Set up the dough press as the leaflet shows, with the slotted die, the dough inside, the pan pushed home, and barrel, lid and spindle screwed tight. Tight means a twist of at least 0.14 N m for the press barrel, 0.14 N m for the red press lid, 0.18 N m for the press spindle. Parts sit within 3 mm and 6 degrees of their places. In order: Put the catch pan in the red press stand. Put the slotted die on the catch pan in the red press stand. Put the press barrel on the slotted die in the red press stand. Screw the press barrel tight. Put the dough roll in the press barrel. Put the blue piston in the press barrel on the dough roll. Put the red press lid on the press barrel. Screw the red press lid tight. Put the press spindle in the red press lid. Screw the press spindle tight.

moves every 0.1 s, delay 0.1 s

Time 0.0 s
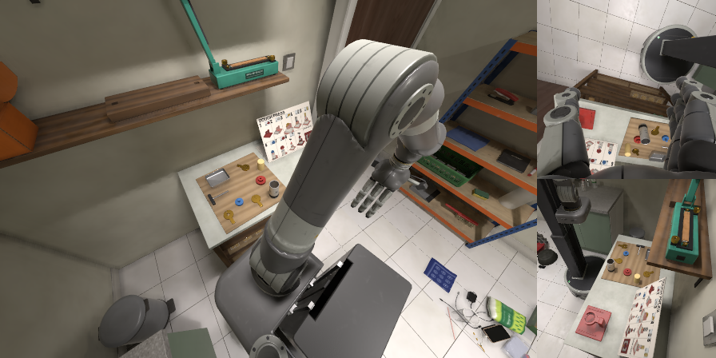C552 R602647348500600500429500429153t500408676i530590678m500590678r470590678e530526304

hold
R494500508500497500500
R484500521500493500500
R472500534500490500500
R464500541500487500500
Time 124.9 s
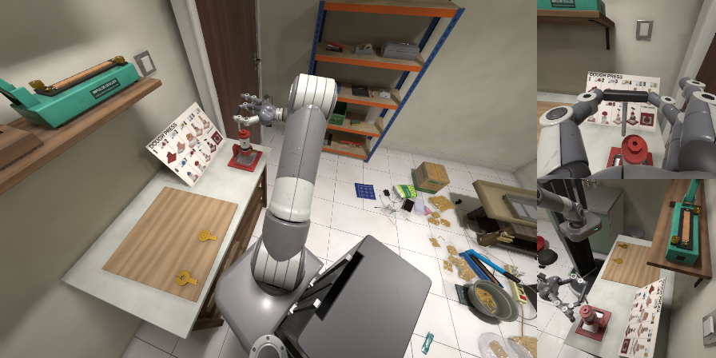C552 R467617446402504519519501598075t500449676i530594677m500546678r470605672e525557354

R503504507
R500501502
hold
hold
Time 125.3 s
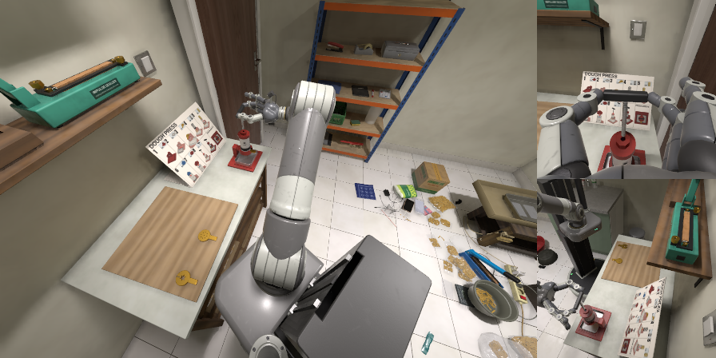C552 R468618449402503520520501598075t500449676i530594677m500546678r470605672e525559355

hold
hold
R499500499
hold
hold
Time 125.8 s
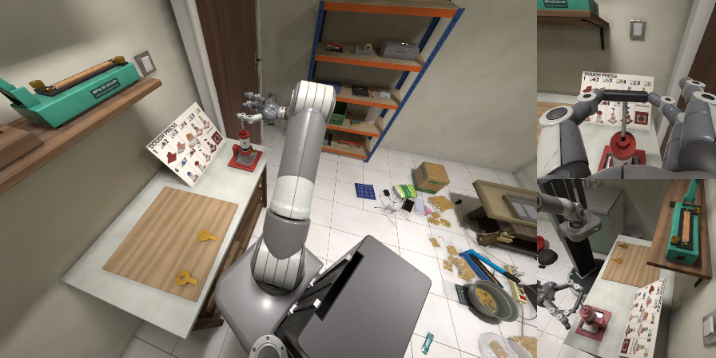C552 R468618449402503520520501598075t500449676i530594677m500546678r470605672e525559355

R500500499
R500505499501500500500
R499509499
R499510500501500500500
R499509500
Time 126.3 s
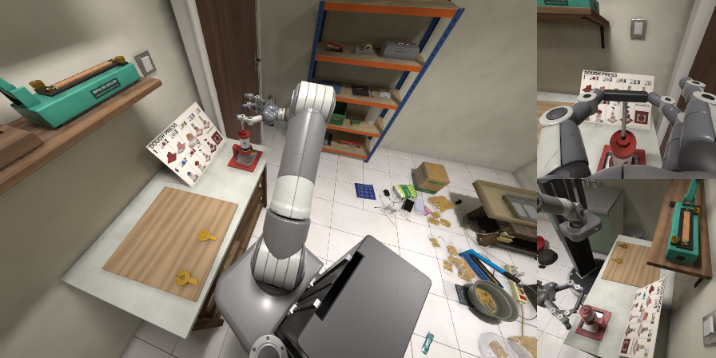C552 R468620449402503520520500598075t500449676i530594677m500546678r470605672e525559356

R500507499
R500506499
hold
hold
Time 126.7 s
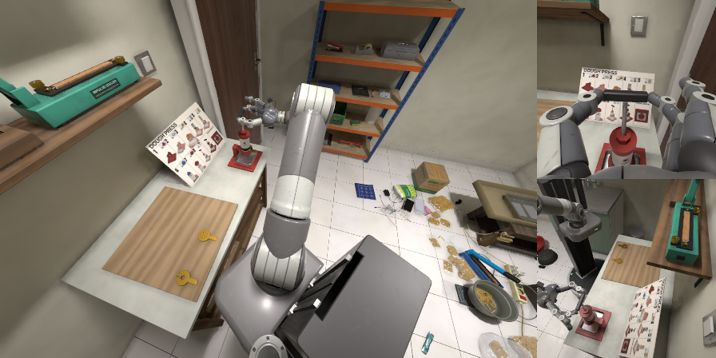C552 R468624449402503520520499598075t500449676i530594677m500547678r470605672e526561357

hold
R499500500499500493500t500512499m500483498
R498499500497501486500t500511499m500484498
R498497499496502478500t500510499m500485498
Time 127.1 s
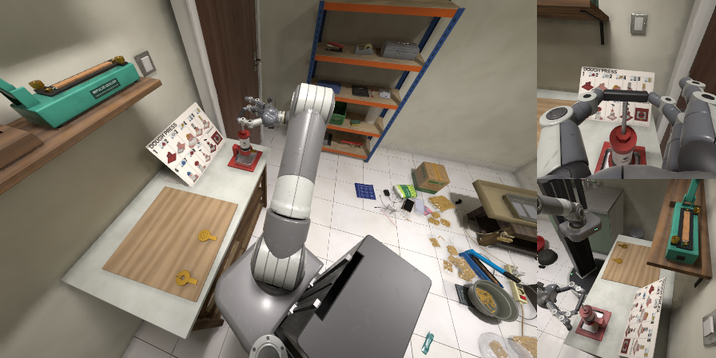C552 R468624449403510520521499598075t500449676i530594677m500547678r470605672e523557355

R497496499495502473500m500485498
R496496499494503470500t500509499m500486498
R496496500493504469500
R496496500493505469500
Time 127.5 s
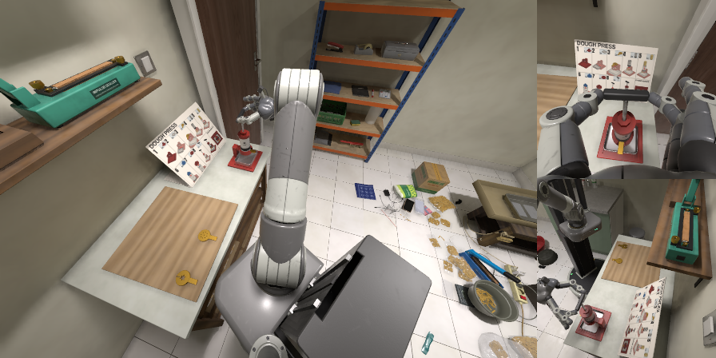C552 R468623449412543521523499597075t500449676i530594677m500547678r470605672e513547347

R496496500492505470500t500508499
R495496500491505470500
R495496501491506470500
R495497501491508470500m500486499
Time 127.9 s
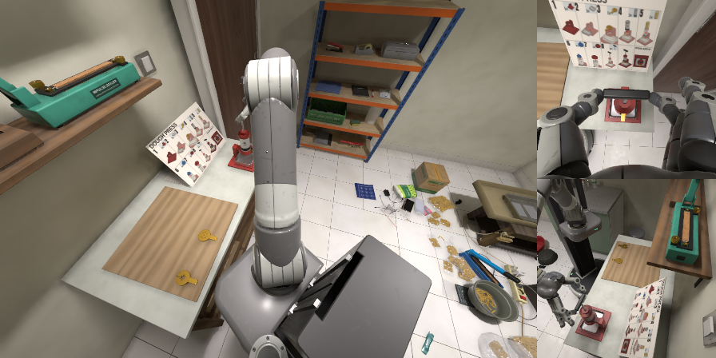C552 R467622449441579519530499596075t500450676i530594677m500548678r470605672e499541340

R494497501490511471500
R494498501488515472500
R495498501488520476500
R496499501490528483500
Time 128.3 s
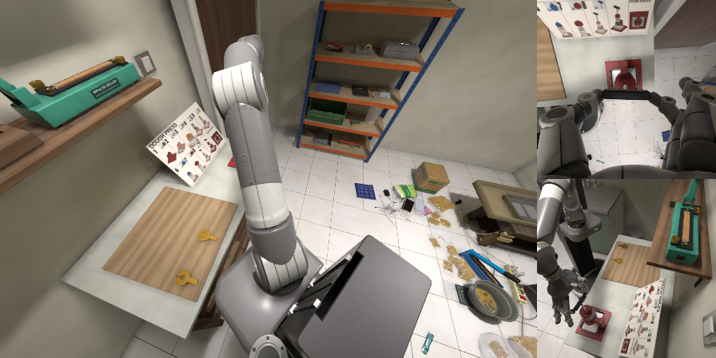C552 R466622449482598511545498589075t500449676i530594677m500548678r470605672e482546343

R497499500493534490500
R498499500496532495500
R499500500498525498500
R500500500500514500500
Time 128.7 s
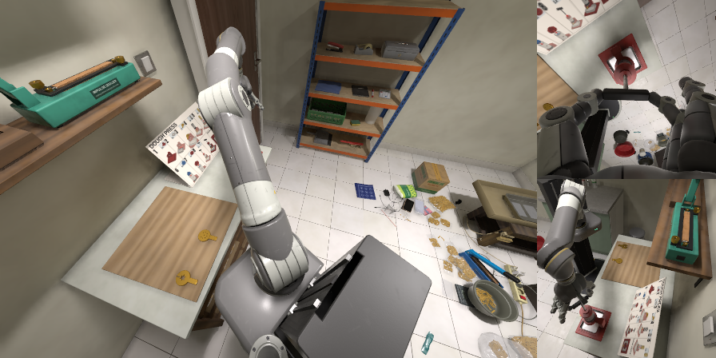C552 R465622448502600502580497560075t500449676i530594677m500547678r470605672e473556349

R500499500500505500500
hold
hold
Rt500506500m500489499
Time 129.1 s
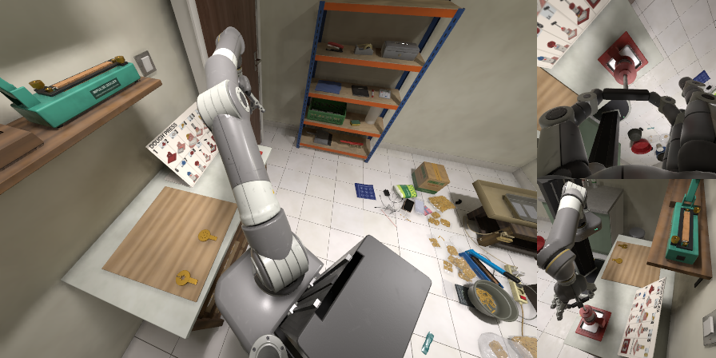C552 R465622448502600501587497550075t500449676i530594677m500547678r470605672e473557349

Rt500502500m500496500r500501499
Rt500499500m500501500r500501500
Rt500498500m500502500
R500500500t500497500m500503500r500502499
Rt500496500m500504500
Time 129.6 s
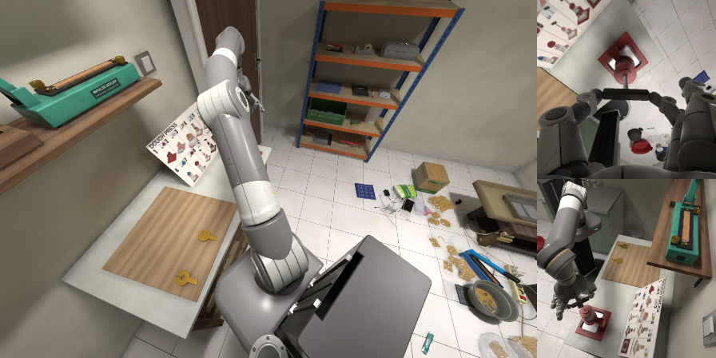C552 R465621448502600501587497550079t500447676i530594677m500549679r470604672e473557349

Rt500488500i500515492m500512500r500510493
Ri500522487m500513500r500514490
Ri500523486
Ri500516489r500509492
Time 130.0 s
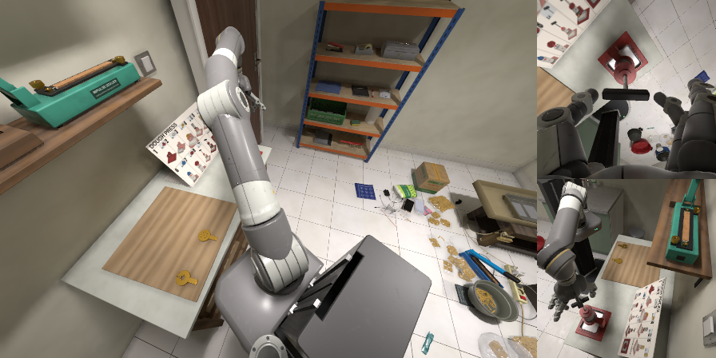C552 R465622449503600501587497550100t500438676i530610668m500561679r470615665e473557349

Ri500510492m500501499r500507494
Ri500505495r500506495
Ri500503497
Ri500505496
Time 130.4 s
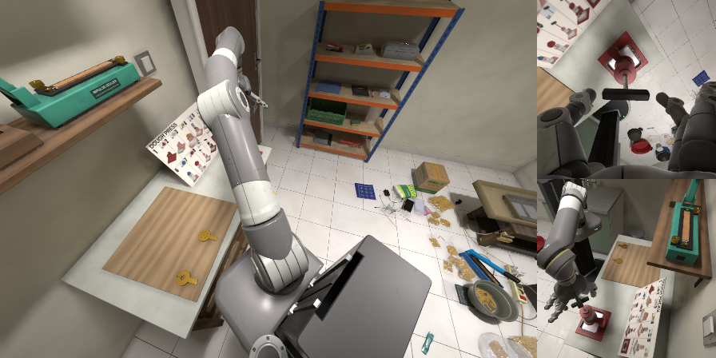C552 R465622448503600501587497550104t500435676i530620661m500563678r470624657e473557349

Ri500503497
R501500499i500504496
R508498494496499498500
R515496490493498495500
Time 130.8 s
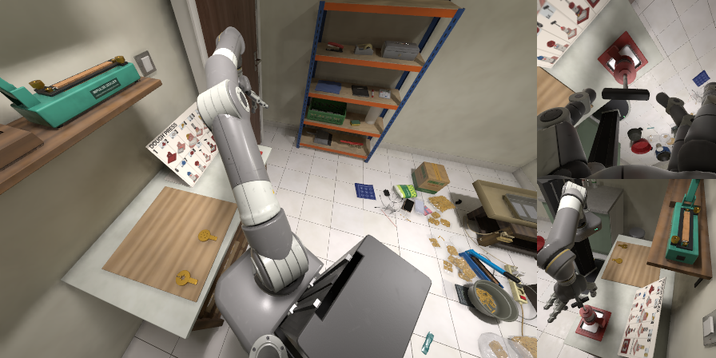C552 R467621447504600499586497550104t500435676i530624657m500563678r470625657e473558350

R522496496496498492500
R522496504501498490500
R508497510504498496500
R492500515506497503500
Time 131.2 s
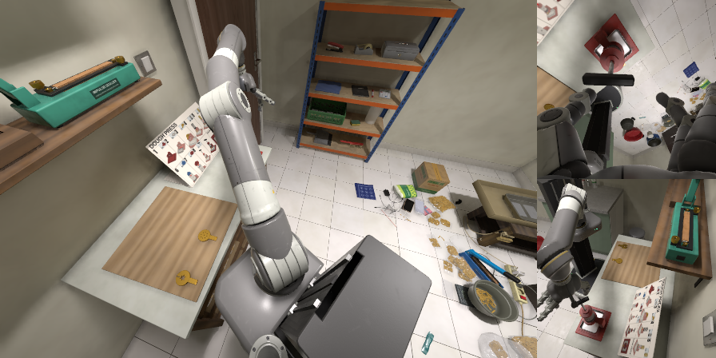C552 R474620448514599498584489553104t500435676i530625657m500563678r470625657e473559351

R486501522509495506500
R486499528512493505500
R495496533514492501500
R507494534515491496500
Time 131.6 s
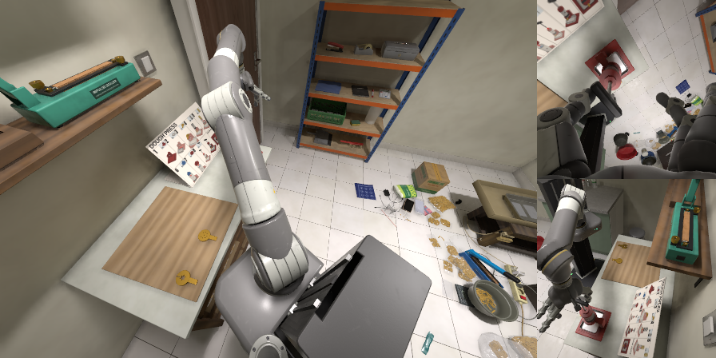C552 R469620458507599512580487558105t500435676i530625657m500563678r470624657e474559351

R520492527511489490500
R528492514506488485500
R527496498498488485500
R519500484491488488500
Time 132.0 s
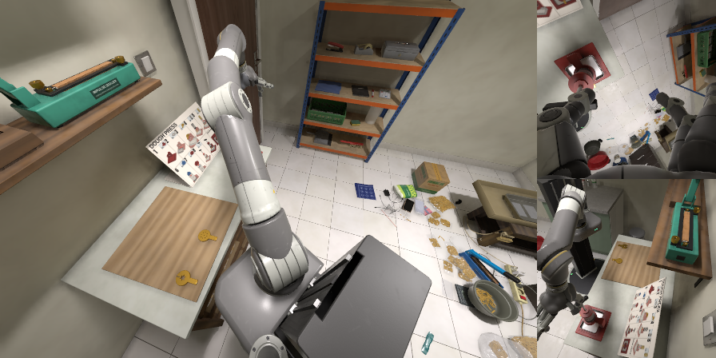C552 R479617467521595525563468571106t500434676i530625657m500563678r470624657e474559351

R506504475487488495500
R491507471485489501500
R476508477488490508500
R465508488492490513500
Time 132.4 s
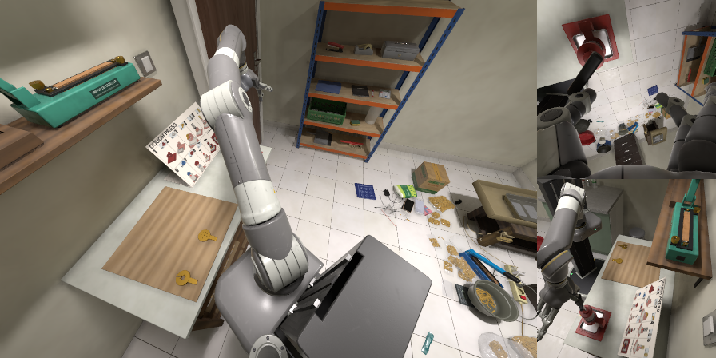C552 R478619457520597512550480584104t500436676i530625657m500563678r470624657e474558351

R464505503499491515500
R467501518507491514500
R478496529513491508500
R492493534516491502500
